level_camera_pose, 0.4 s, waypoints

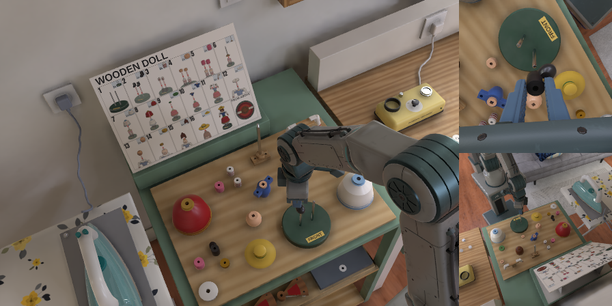R 65 1013 551, 1 100 -1, -10 0 -100, 21. Camera 1201, -8 82 56, 100 10 0
R516753388501600499490500400021

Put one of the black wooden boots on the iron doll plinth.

R519757388501600499490500400014
